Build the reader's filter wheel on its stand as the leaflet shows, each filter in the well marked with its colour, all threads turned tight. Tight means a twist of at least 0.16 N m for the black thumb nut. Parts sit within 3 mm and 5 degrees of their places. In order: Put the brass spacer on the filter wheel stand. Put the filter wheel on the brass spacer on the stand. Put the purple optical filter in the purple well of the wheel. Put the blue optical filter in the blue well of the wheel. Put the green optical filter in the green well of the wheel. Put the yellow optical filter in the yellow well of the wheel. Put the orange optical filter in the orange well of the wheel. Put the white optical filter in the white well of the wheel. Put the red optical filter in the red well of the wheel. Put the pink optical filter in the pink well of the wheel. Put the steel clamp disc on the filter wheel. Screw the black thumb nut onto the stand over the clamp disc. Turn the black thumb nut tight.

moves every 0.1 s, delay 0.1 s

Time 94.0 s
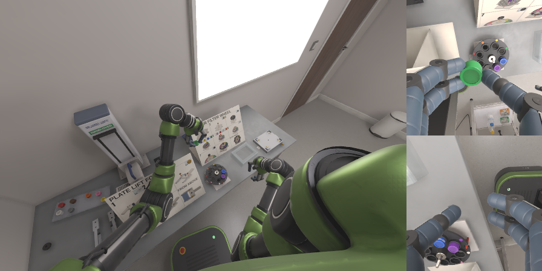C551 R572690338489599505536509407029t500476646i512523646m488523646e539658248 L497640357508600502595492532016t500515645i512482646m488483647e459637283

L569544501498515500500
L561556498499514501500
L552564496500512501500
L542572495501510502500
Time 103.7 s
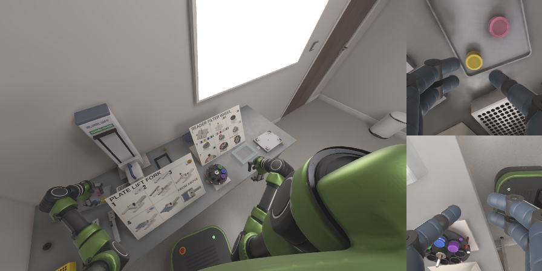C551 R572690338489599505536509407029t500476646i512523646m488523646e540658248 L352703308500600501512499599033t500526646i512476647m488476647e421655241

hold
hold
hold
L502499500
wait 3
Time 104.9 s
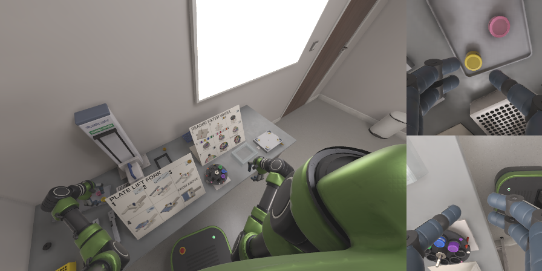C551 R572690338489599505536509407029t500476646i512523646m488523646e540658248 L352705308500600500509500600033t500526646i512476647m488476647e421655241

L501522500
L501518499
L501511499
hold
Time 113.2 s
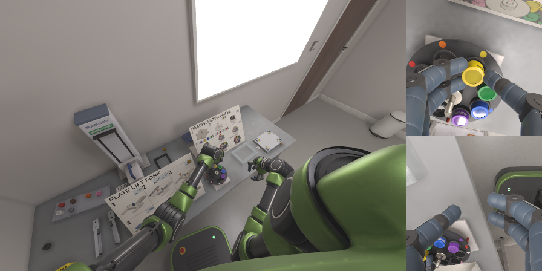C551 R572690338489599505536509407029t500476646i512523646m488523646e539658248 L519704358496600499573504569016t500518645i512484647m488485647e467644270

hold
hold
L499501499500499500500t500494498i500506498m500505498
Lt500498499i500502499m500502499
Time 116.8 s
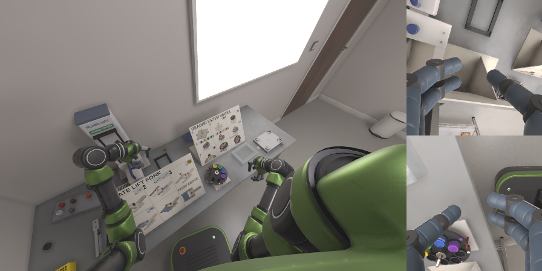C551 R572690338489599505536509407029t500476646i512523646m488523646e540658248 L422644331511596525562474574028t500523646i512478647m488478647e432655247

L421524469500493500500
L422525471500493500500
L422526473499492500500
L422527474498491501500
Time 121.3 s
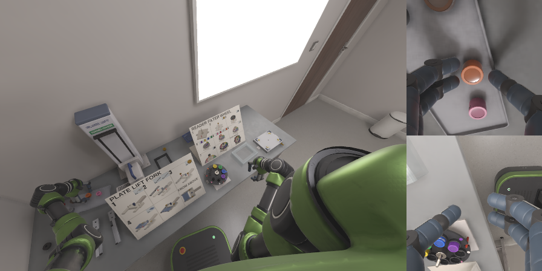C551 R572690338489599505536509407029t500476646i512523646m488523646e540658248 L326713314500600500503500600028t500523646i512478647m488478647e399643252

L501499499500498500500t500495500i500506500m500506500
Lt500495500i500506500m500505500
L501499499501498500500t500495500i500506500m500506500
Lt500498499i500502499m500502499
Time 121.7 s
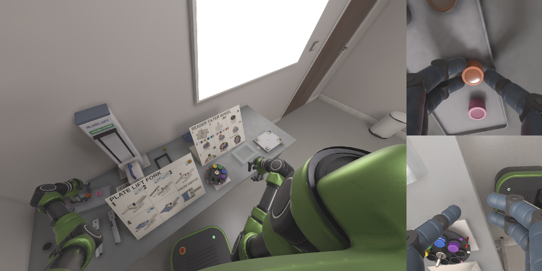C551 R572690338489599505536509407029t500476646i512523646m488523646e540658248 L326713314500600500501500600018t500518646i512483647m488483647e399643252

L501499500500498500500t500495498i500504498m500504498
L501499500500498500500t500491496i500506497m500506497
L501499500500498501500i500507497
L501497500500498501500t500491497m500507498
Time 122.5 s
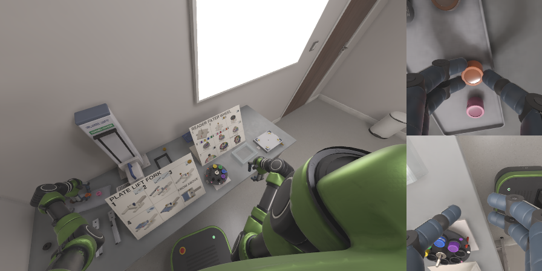C551 R572690338489599505536509407029t500476646i512523646m488523646e540658248 L326711314499600500499500600016t500517645i512484647m488484647e400644252

L495484495497533509500
L494490496497540512500
L494492497498543514500
L495493500499544514500
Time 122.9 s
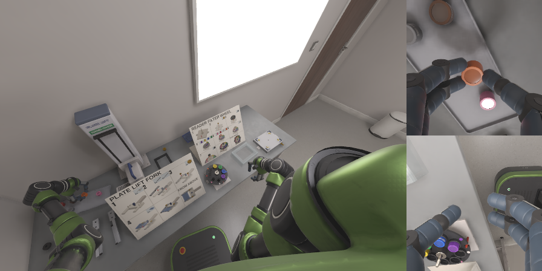C551 R572690338489599505536509407029t500476646i512523646m488523646e540658248 L324706313489599499533505594016t500517645i512484647m488484647e398642252

L495492502500545514500
L495492504500545514500
L494492504500545515500
L494491504499544515500
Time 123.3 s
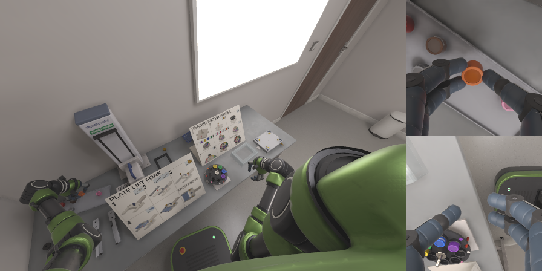C551 R572690338489599505536509407029t500476646i512523646m488523646e540658248 L322704313475596507572514568016t500517645i512484647m488484647e397641253

L492491503498544515500
L492490501497543515500
L491490498495543515500
L491490495493543516500
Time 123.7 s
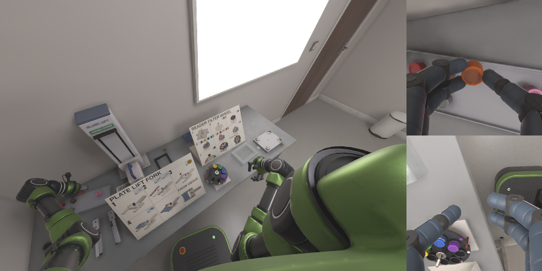C551 R572690338489599505536509407029t500476646i512523646m488523646e540658248 L319701315465592520592529527016t500517645i512484647m488484647e396640254

L489489491491543516500
L487487487488543516500
L485484484486542516500
L484481481484541516500
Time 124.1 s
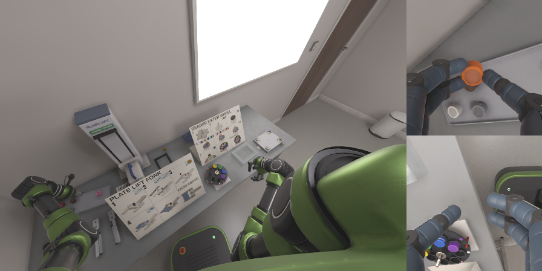C551 R572690338489599505536509407029t500476646i512523646m488523646e540658248 L315698312461587529587545481016t500517645i512484647m488484647e395639255

L485479480483541515500
L488478480483541513500
L494477481484542511500
L504477485487543507500
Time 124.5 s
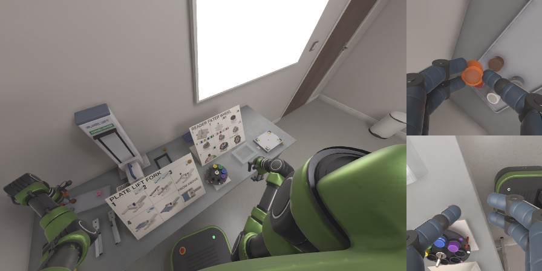C551 R572690338489599505536509407029t500476646i512523646m488523646e540658248 L310692306461586531560550438016t500517645i512484647m488484647e395640255

L514477489490544504500
L524474493494545503500
L530468494497545504500
L534461492498546506500
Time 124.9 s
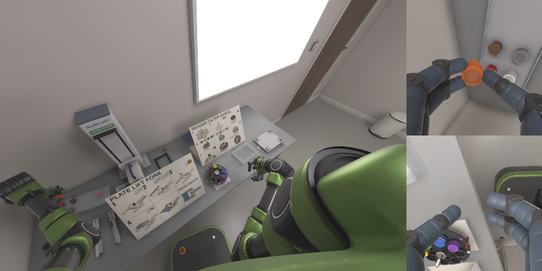C551 R572690338489599505536509407029t500476646i512523646m488523646e540658248 L314684303473588539521545413016t500517645i512484647m488484647e399643252

L536455490498546508500
L539453489497545510500
L542453492496545511500
L548457504495545511500
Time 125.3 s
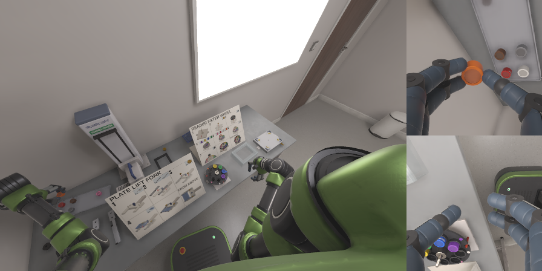C551 R572690338489599505536509407029t500476646i512523646m488523646e540658248 L325671301487587547473542413016t500517645i512484647m488484647e407648248

L555462519494545510500
L563471532493543509500
L569480539492541507500
L573489542491539505500
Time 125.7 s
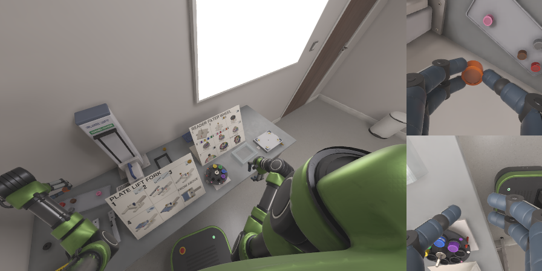C551 R572690338489599505536509407029t500476646i512523646m488523646e540658248 L343659307499590544431531435016t500517645i512484647m488484647e414651250

L575495542490538503500
L576500541489538503500
L576501541488538503500
L576500542488539504500
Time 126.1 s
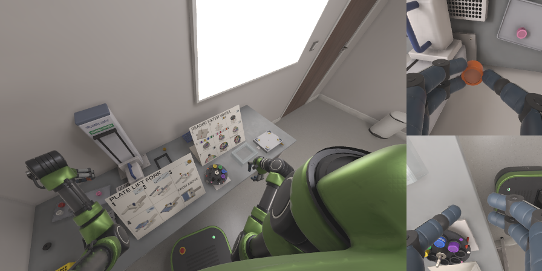C551 R572690338489599505536509407029t500476646i512523646m488523646e540658248 L366658320511594531409522466016t500517645i512484647m488484647e422651255

L576498542489540505500
L577495542490540506500
L578493541492540507500
L578490539493539508500
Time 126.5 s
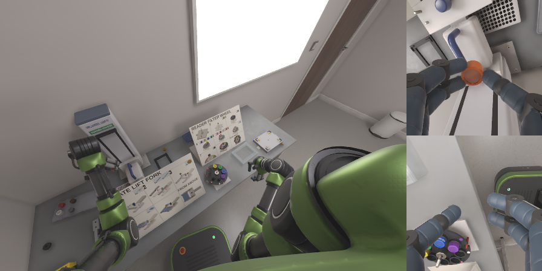C551 R572690338489599505536509407029t500476646i512523646m488523646e540658248 L390658333515598513401514505016t500517645i512484647m488484647e429650262

L578487538495539508500
L578486537497538508500
L579485535499537507500
L579484534500535505500
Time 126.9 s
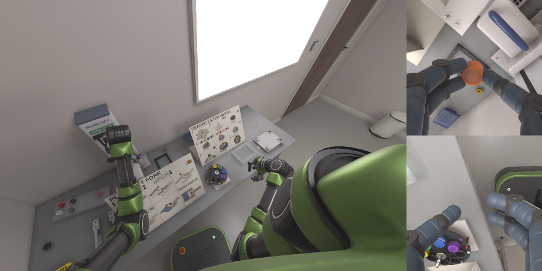C551 R572690338489599505536509407029t500476646i512523646m488523646e540658248 L414654345508600501411507545016t500517645i512484647m488484647e438648269

L580484532501534504500
L580484531502533503500
L580485528502533503500
L581484526503533502500
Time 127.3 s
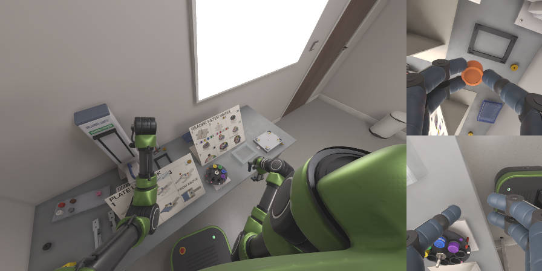C551 R572690338489599505536509407029t500476646i512523646m488523646e540658248 L439649356503600500434502575016t500517645i512484647m488484647e447645275

L582484522503533502500
L583484520504533501500
L583486517503533500500
L583492513502533500500
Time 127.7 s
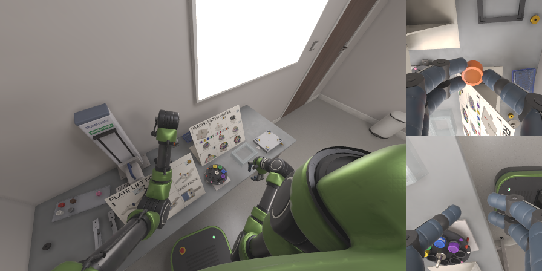C551 R572690338489599505536509407029t500476646i512523646m488523646e539658248 L465645364500600502465498594016t500517645i512484647m488484647e457640279

L583502509501533500500
L578519503500529501500
L571536496499525501500
L559553489498518501500
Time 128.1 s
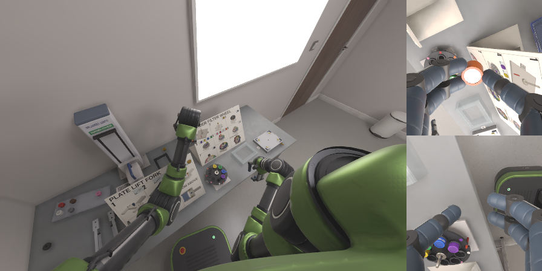C551 R572690338489599505536509407029t500476646i512523646m488523646e539658248 L491646367499600502499498600016t500517645i512484647m488484647e466638280

L547565484498512501500
L535573481499506501500
L525576479500503500500
L517572478501502499500t500493498i500508497
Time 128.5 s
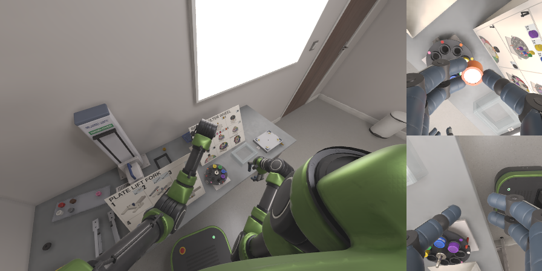C551 R572690338489599505536509407029t500476646i512523646m488523646e539658248 L506666363498600500512500599016t500517645i512484647m488484647e468642272

L513565477501502498500
L508553478500502498500
L506543480500502498500
L503535486
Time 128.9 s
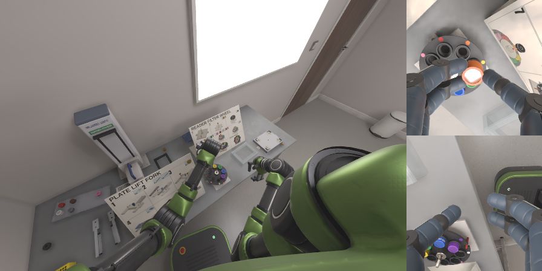C551 R572690338489599505536509407029t500476646i512523646m488523646e539658248 L511686356499600500515500599016t500517645i512484646m488484647e466647265

L501530491
L500521496
hold
hold
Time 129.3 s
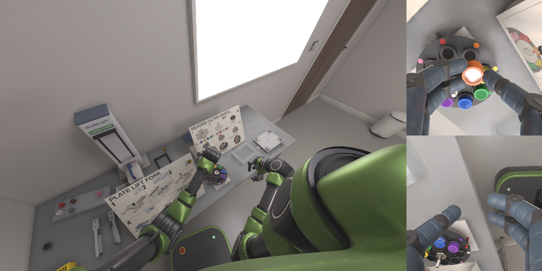C551 R572690338489599505536509407029t500476646i512523646m488523646e539658248 L512696354500600500515500599016t500517645i512484646m488484647e465648262

hold
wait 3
L499499499
L498499498
hold
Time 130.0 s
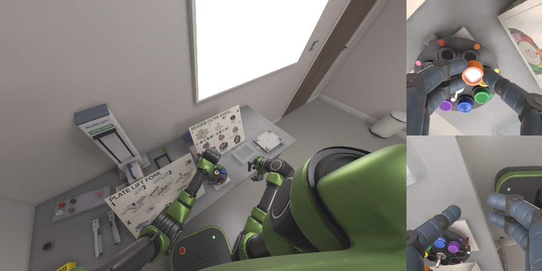C551 R572690338489599505536509407029t500476646i512523646m488523646e539658248 L511696354500600500515500599016t500517645i512484646m488484647e465648262

hold
hold
hold
L499508499
L499516499
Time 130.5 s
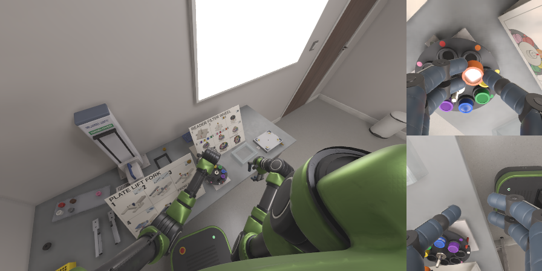C551 R572690338489599505536509407029t500476646i512523646m488523646e539658248 L511697354500600500515500599016t500517645i512484646m488484647e465649262

L499517499
hold
hold
hold
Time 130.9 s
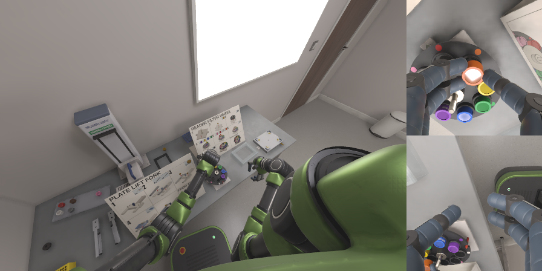C551 R572690338489599505536509407029t500476646i512523646m488523646e539658248 L511701354500600500515500599016t500517645i512484646m488484647e465649262

hold
L500501497499500500500
L501504495498500499500
L501505495
L500506497
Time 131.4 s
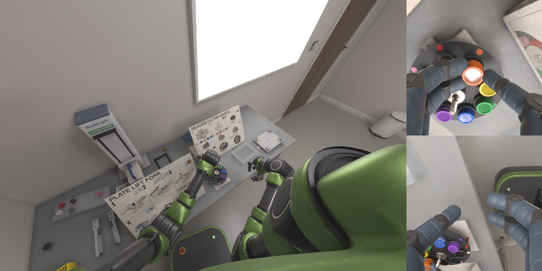C551 R572690338489599505536509407029t500476646i512523646m488523646e539658248 L511702353500600498515501599016t500517645i512484646m488484647e465649262

L500507498
L499508499
hold
hold
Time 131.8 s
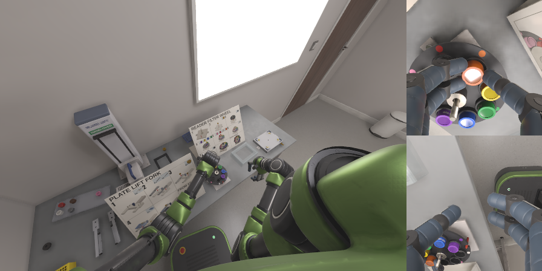C551 R572690338489599505536509407029t500476646i512523646m488523646e539658248 L512705353501600498515502599016t500517645i512484646m488484647e465649262

hold
hold
Rt500498499i500501500m500502500 Lt500494498i500505499m500505498
L500499499500499500500t500498499i500502499m500502499
Rt500499500 Lt500501500i500499500m500499500
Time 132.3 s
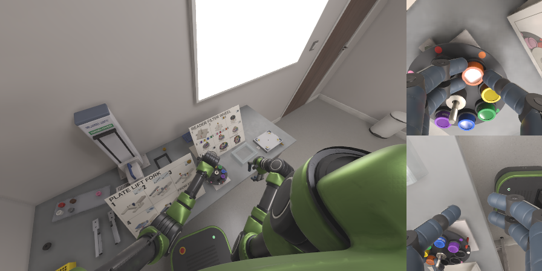C551 R572690338489599505536509407032t500475645i512524646m488524646e539658248 L511705353501600498515502599017t500518645i512484647m488484647e465649262

L500499499500498500500t500502500i500498500m500498500
Lt500503500i500497500m500497500
L499499498500498500500t500504500i500496500m500496500
L499498498500498500500m500496500
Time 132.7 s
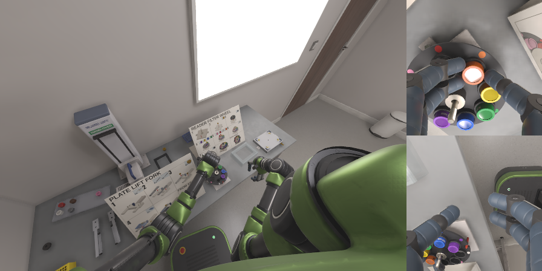C551 R572690338489599505536509407032t500475646i512524646m488524646e539658248 L511705353501600498513502599023t500521646i512481647m488481647e465649262

R502499499500499500500 L500494498
R512497499499495499500 L500484499500501500500
R526494498498492499500 L500471499500503501500i500499500
R538491497499489501500 L500455500499502504500
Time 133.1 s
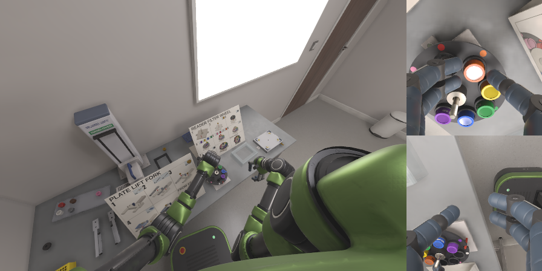C551 R575690338489599504540508409032t500475646i512524646m488524646e541658251 L512701353500600498513502599028t500523646i512478647m488478647e465649262

R543490495500488504500 L500443500497498507500
R533492496 L499431502495493511500
R520495497500495503500 L497424503494489514500
R507497498 L492419505495487516500
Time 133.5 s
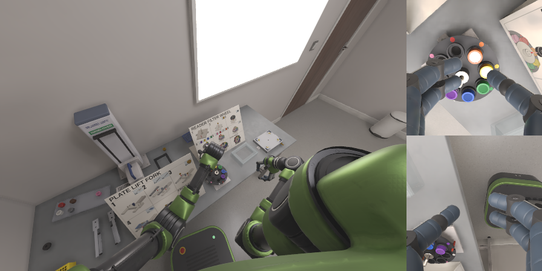C551 R586688337485599503548510413032t500475646i512524646m488524646e546659259 L511682353491599494508507599028t500523646i512478647m488478647e470644267

L486417507497485516500
L477417509499484514500
L469420510501483513500
L457427511503483511500
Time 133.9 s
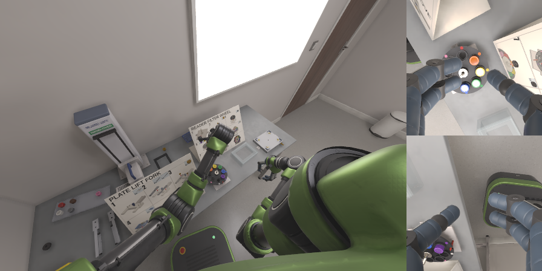C551 R586687337485599502549509413032t500475646i512524646m488524646e547659260 L505656356477597489491509599028t500523646i512478647m488478647e477635277

L446435510505482510500
L434448507507482508500
L426460502508481506500
L419472496510481504500
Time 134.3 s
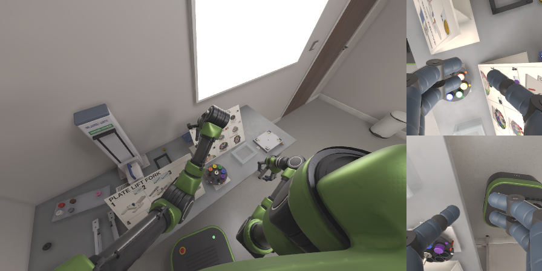C551 R586687337485599502549509413032t500475646i512524646m488524646e547659260 L487638359471595491471501596028t500523646i512478647m488478647e474632283

L416482490511481503500
L414491485512481501500
L414497481512481500500
L415502477513481498500
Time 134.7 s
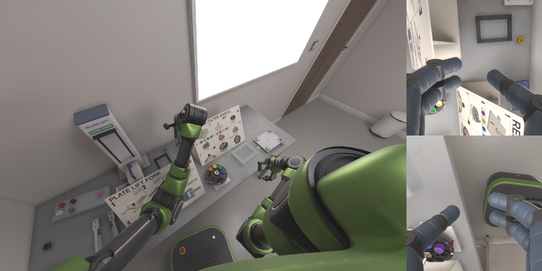C551 R586687337485599502549509413032t500475646i512524646m488524646e547659260 L460634356471596497452489587028t500523646i512478647m488478647e463638280

L416505474513481497500
L417509471513481495500
L418511469513481494500
L419513466513482493500
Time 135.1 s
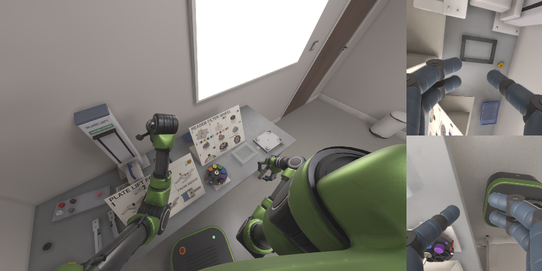C551 R587687337485599502549509413032t500475646i512524646m488524646e547659260 L434637348476597505435480573028t500523646i512478647m488478647e450646271

L419514465513482492500
L420516464512482491500
L421518464512482490500
L422520463511482490500
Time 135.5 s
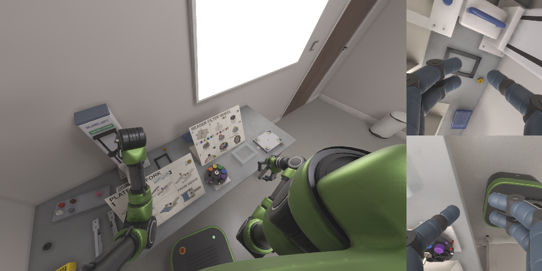C551 R587687337485599502549509413032t500475646i512524646m488524646e547659260 L409642338484598514420479556028t500523646i512478647m488478647e439652260

L423521463510483490500
L424522463509484489500
L424523462508484489500
L424524462507485489500
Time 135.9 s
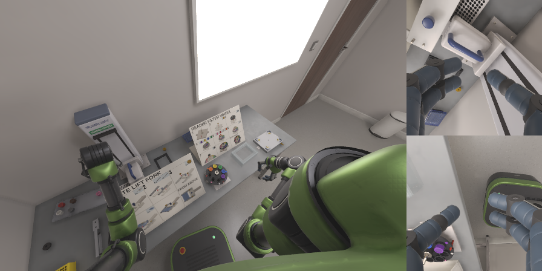C551 R587687337485599502549509413032t500475646i512524646m488524646e547659260 L386649327493597522409485538028t500523646i512478647m488478647e432655249

L425525462506485490500
L426527463505486490500
L426528464503486490500
L426530465502487491500
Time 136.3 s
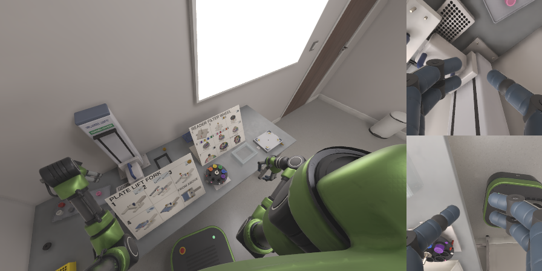C551 R587687337485599502549509413032t500475646i512524646m488524646e547659260 L362657315501596528403494523028t500523646i512478647m488478647e426655245

L426531465500488492500
L428534465498489493500
L428535467497490495500
L429537468495491496500
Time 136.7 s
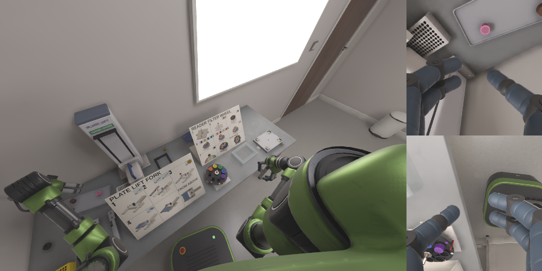C551 R587687337485599502549509413032t500475646i512524646m488524646e548659260 L339668305506596527401504510028t500523646i512478647m488478647e416653244

L430539470494492498500
L432542472491493499500
L434545474489494501500
L437549477487496503500
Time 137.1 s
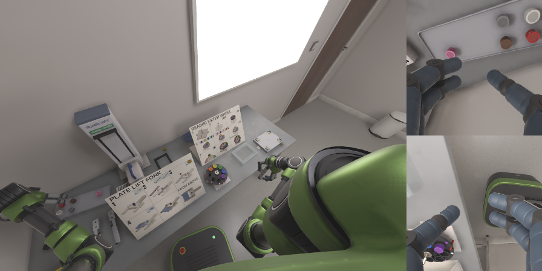C551 R587687337485599502549509413032t500475646i512524646m488524646e548659260 L317681296507598520400507502028t500523646i512478647m488478647e404648246

L442551481486497505500
L454551486485499506500
R501500499 L467546491486500507500
L482532496
